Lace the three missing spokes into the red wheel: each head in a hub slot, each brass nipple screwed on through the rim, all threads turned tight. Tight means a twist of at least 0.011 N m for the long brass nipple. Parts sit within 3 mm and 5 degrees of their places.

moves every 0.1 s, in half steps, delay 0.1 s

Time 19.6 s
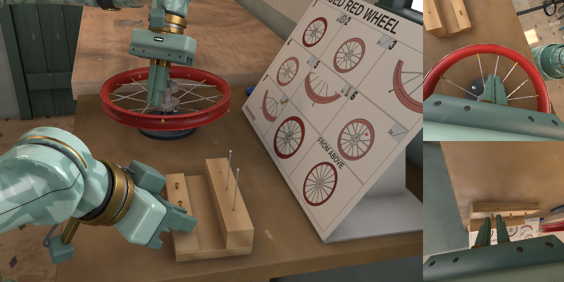C530 R495590358559564548437500578013e396571307 L476580425485590458406500535000e443546506

hold
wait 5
R500496500
R500490500 L498498500
R498474502
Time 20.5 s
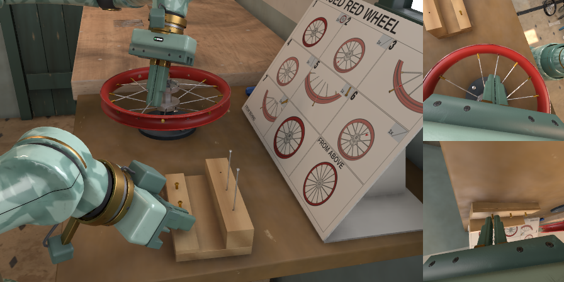C530 R495590358559564548437500578006e396571307 L476580425485590458406500535000e443546506

R496460503
R493444507505504503500
R489434515510508508500e512480500 L498500498
R486438519520516516500 L497500496
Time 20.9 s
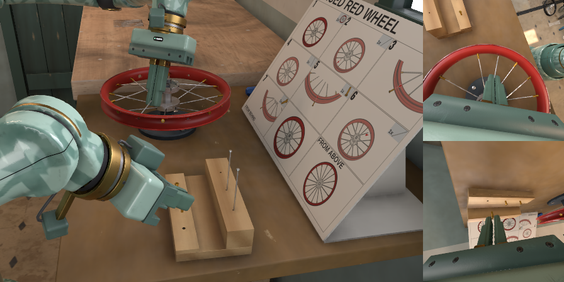C530 R494580359559564548439497579006e397567306 L476580425485590458406500535000e443546506

R482448524528522525500 L497500495
R481462526535528530500 L497500495
R479470527537532533500 L497500495
R477478529538534537500 L497500496
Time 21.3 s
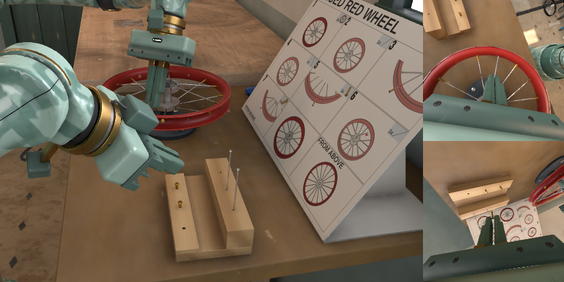C530 R490570364556565552457469585006e400565307 L476580424485590458406500535000e444546506

R478480531538534537500 L497500495
R476486531538534537500
R474488532537532540500
R473490536537532542500 L498498500
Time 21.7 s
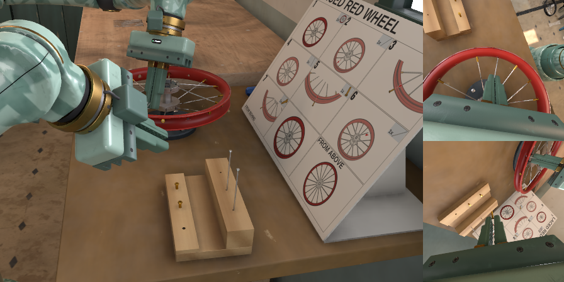C530 R485567371551564557491438578006e401566310 L476580424485590458406500535000e444546505

R473490536535534542500
R473494536533534542500
R473498536533534542500
R471500538533534542500e504528530
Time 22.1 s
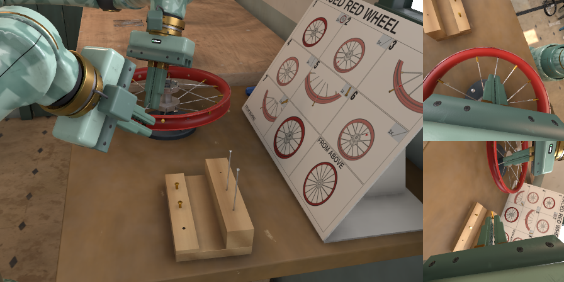C530 R480565379545565562531424557006e402569314 L475580424485590458406500535000e444546505

R473500536531532543500
R475504538531532543500
R475506538530532545500
R475508536528532545500
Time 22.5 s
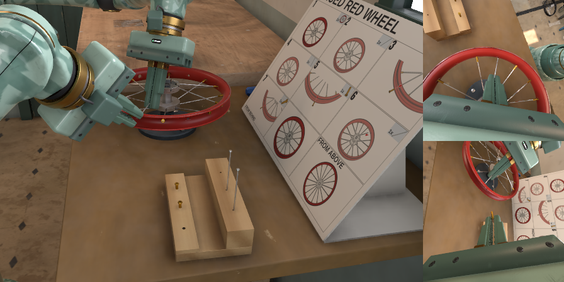C530 R474566387540563566566430527006e403575320 L475580424485590458406500535000e444546505

R474512534528532547500
R476514533528532547500e496520521
R480516533526532548500e495518517
R482518530526532548500e495516513
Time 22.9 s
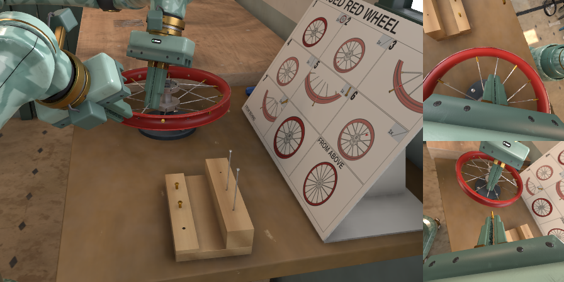C530 R469569394534563570590456496006e402580326 L475580424485590458406500535000e444546505

R483524528524532546500e491522518
R485530527521528543500e488526521
R487536527517524535500e487522515
R490534522511516524500e486518509
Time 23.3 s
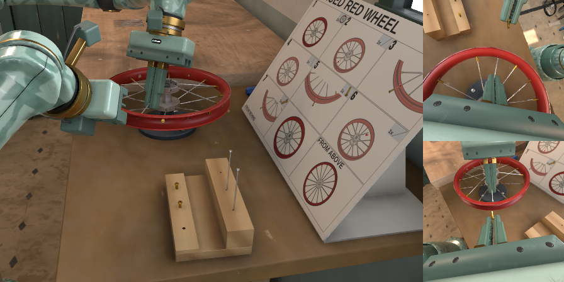C530 R466575400529561573595490470006e401585330 L475580424485590458406500535000e444546505

R493528516507508513500e489514508
R497514507e495508505
hold
hold
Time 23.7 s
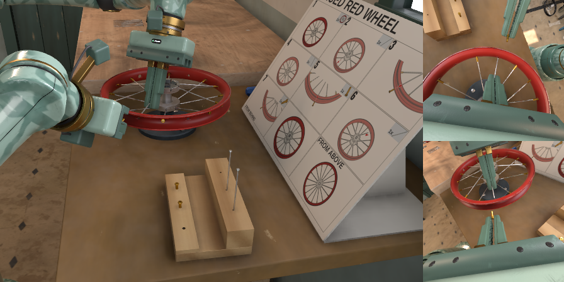C530 R465580403528561574594500465006e398588331 L475580424485590458406500535000e444546505

R498498500
R498500500 L498498500502500500500
R502502502 L498500500504500499500
R505504503 L498502498505500497500
R508506509498500500500
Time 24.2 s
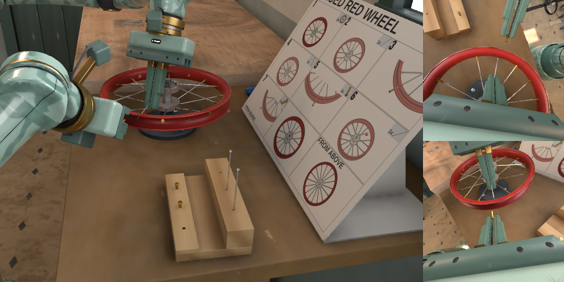C530 R465580403528561574594500465006e398588331 L475581424485591460406500535000e444546505

R513510512 L498500498502500500500
R515510511498502500500
R513508512
R509504514
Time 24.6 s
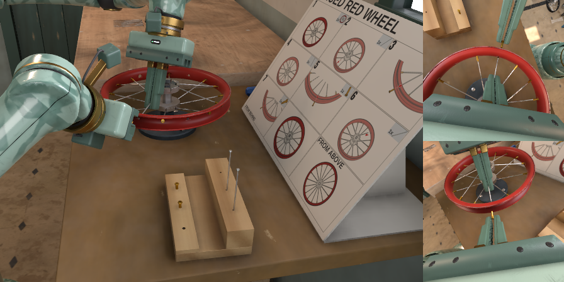C530 R468583406528562573593500464006e400587334 L476581424486591461406500535000e444545504

R505500513e507494503
R504498507e507490494
R501498504e505492493
Re503496495
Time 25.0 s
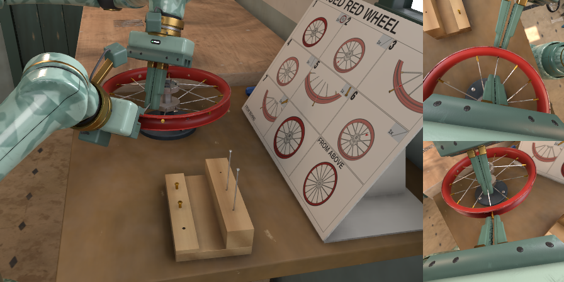C530 R470583408528562573593500464006e401586335 L476581424486591461406500535000e444545504

R498498500
hold
hold
L498498498498500500500
hold
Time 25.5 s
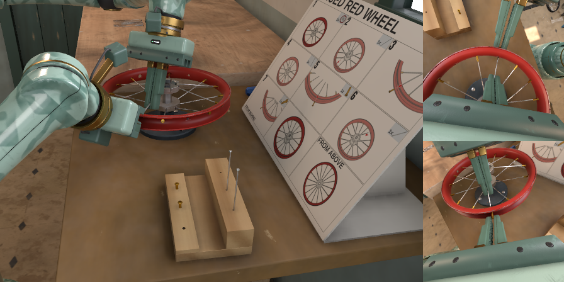C530 R470583408528562573593500464006e401586334 L476581424486591461406500535000e444545504

L498496498498500500500
hold
L498498498
R498498500
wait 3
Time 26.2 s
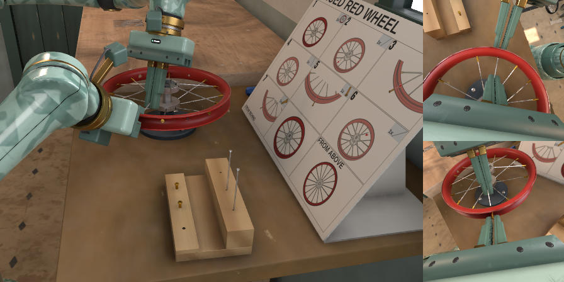C530 R470583408528562573593500464006e401586334 L476580424485591460406500535000e444546505

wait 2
R500498500
R500496502498500500500
R499496504
R499496506
R501496506
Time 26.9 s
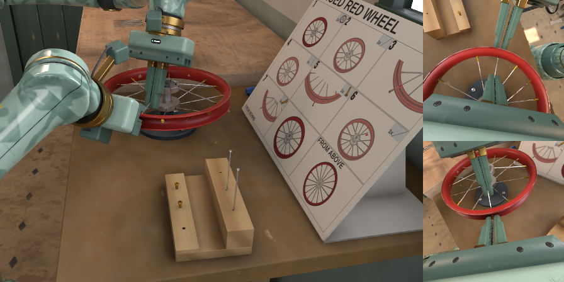C530 R470582409528563573593500464006e402585334 L476580424485591460406500535000e444546505

R501498504
R501498504
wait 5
R498498500
R497500496
R497500495
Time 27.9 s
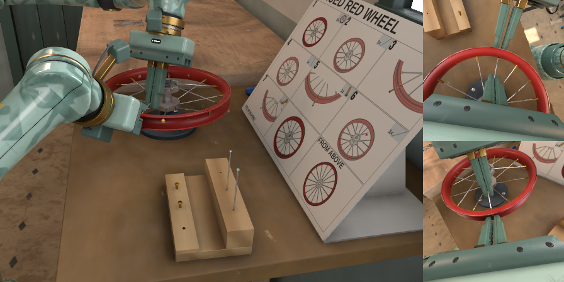C530 R470582409528563573593500464006e402585335 L476580424486591460406500535000e444546505

R494500493
hold
hold
hold
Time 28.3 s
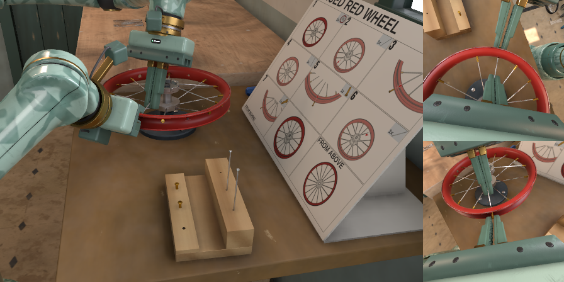C530 R469583408528563573593500464006e402585334 L476580424485591460406500535000e444546505

R500498500 L498500500504500499500
R502498500500498500500 L498502500507500496500
hold
hold
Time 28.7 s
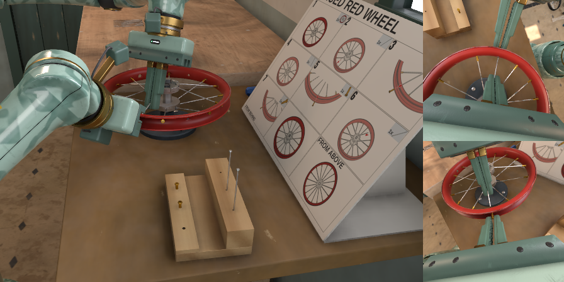C530 R470583408527563573594500465006e402585334 L476581424487592463406501535000e444545504

hold
L498498498498500500500
L500498498496500503500
L500498498
hold
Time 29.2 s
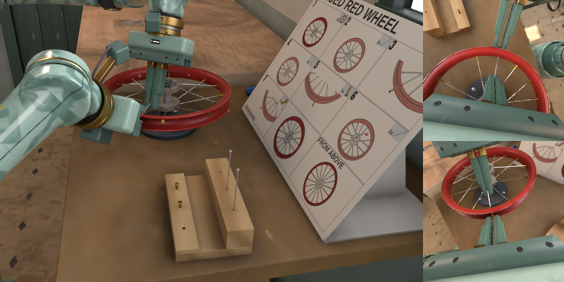C530 R470583408527563573594500465006e402585334 L476581424486591462406500535000e444545504

hold
L498498498498498498500
hold
L498498498500498500500
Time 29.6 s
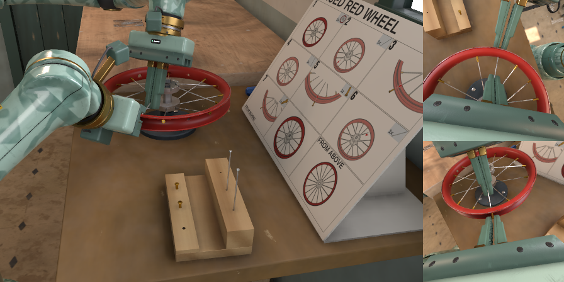C530 R470583408527563573594500465006e402585334 L476580424486591461406501534000e444545505

hold
hold
L498500498500502500500
hold
hold
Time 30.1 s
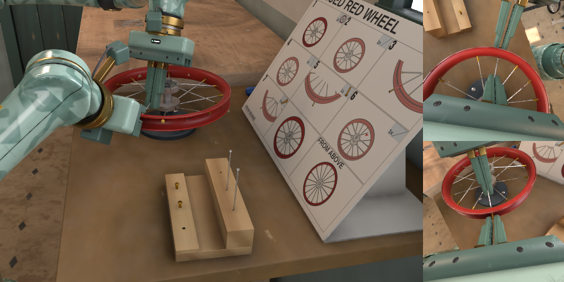C530 R470583408527563573594500465006e402585334 L476580424486591461406501534000e444545505

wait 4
R500500500502500500500
hold
R498500500502502500500
R498500500
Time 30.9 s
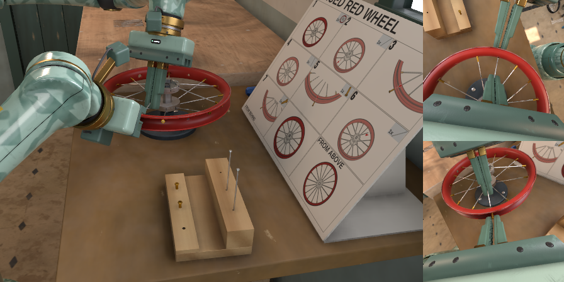C530 R470583408527562574594500465006e402585334 L476581424486591461406501535000e444545505

R500500502
R501500504502500500500
R501498504
R501498504
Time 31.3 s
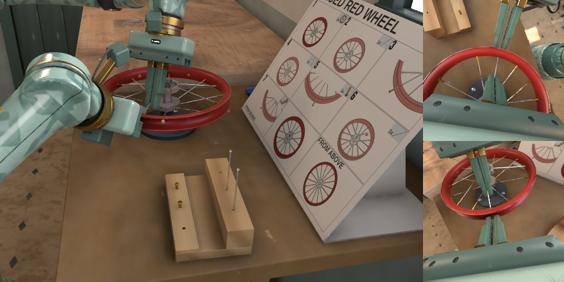C530 R470583409528561574593500464006e402586335 L476581424486591461406501535000e444545505

R501498504
hold
R499498504
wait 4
R498500500
R497500496
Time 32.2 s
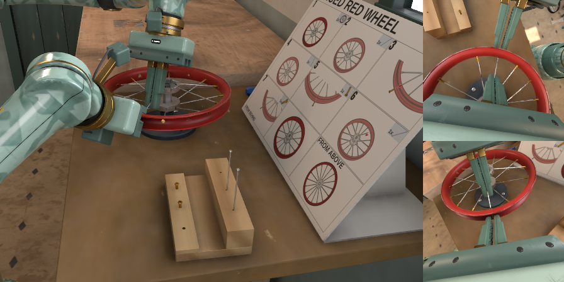C530 R470583409528561574593501464006e402586335 L476581424486591461406501534000e444545505

R497500495
R496500493
R497500495
hold
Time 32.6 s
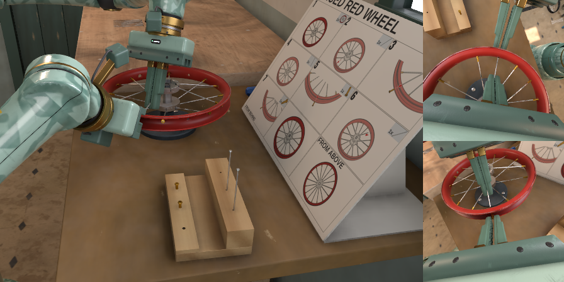C530 R470583408528561574593501464006e401586334 L476581424486591461406501535000e444545505

hold
R496498501 L498500500506502499500
R495498503 L498502500507502496500
L498500498505500497500
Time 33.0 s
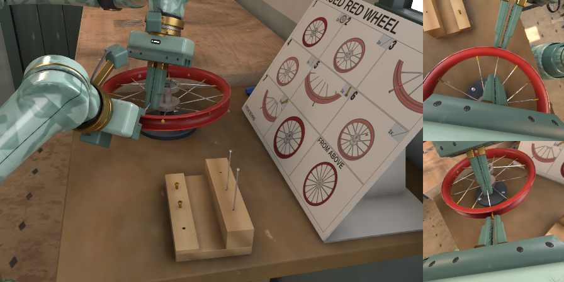C530 R470583408528561574593501464006e401586334 L476581424486592463406500535000e445545504

hold
hold
L498500498498500500500
L498498498495500503500
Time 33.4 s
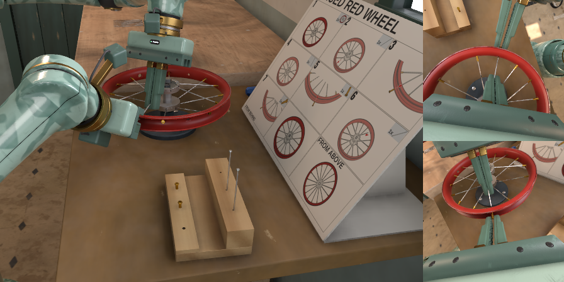C530 R469583408528561574593501464006e401586334 L476581424487593464406501535000e445544504

hold
hold
hold
hold
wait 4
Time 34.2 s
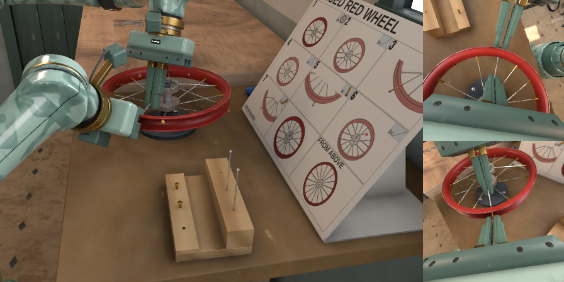C530 R469583408528561574593501464006e401586334 L476581424486591462406500535000e445545504

L498500498500498498500
hold
hold
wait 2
L498498498500502502500
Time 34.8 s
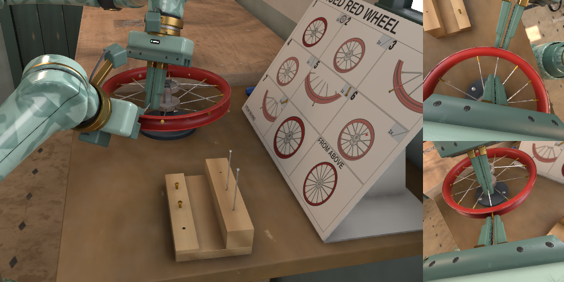C530 R469583408528561574593501464006e401586334 L476581424487592462406501535000e444545505

L498498498500504502500
hold
hold
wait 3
R500498500498500500500
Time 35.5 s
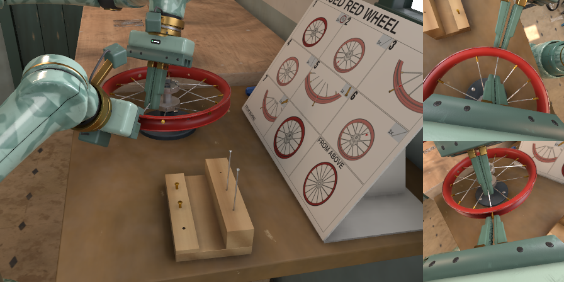C530 R469583408528561574593501464006e401586334 L476581424485591462407500536000e445545504

R500498502
R501498506
R501498506
R501496504
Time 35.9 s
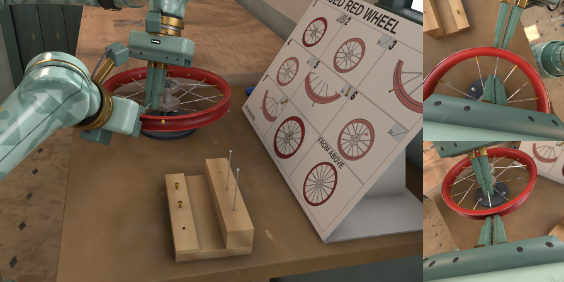C530 R470583409528562574593500464006e402586334 L476581424485591462407500536000e445545504

R501498504
hold
hold
hold
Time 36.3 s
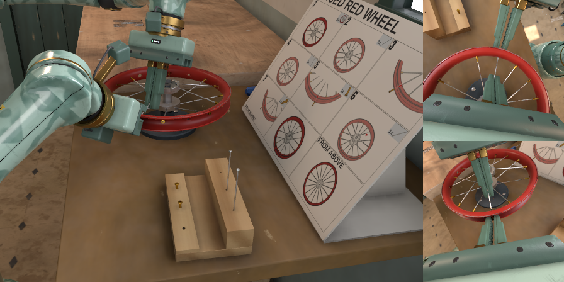C530 R470583410528562574593500464006e402585335 L476581424486591462407500536000e445545504

hold
hold
hold
R500498498
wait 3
R500498500
hold
R500498502
hold
R500498500500500500510
R500498500500500500508
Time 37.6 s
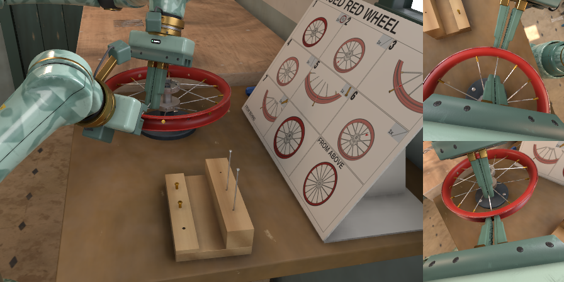C530 R470583410528562574593500464006e402585335 L476580424486591462407500536000e445545504

hold
hold
R498500498498500500500
R496502493489500504500
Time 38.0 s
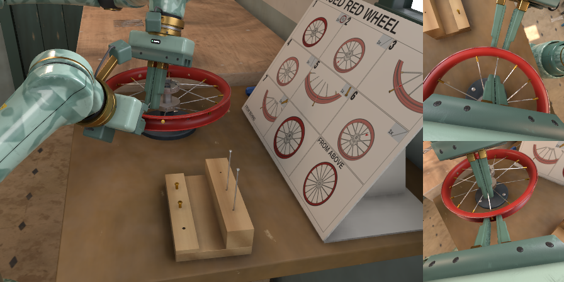C530 R471583410528562574593501464014e403585335 L476581424486591462407500536000e445545504

R496504489479500508500e523462481
R493506485475500509500e528448476
R493504485475500509500
R496502489485500507500
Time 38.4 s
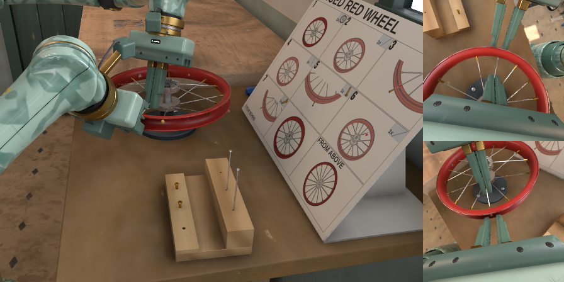C530 R470584408525572565593500464014e406578332 L476581424485591462407500536000e445545504

R499500494495500503500
hold
R498498500500500500487
hold
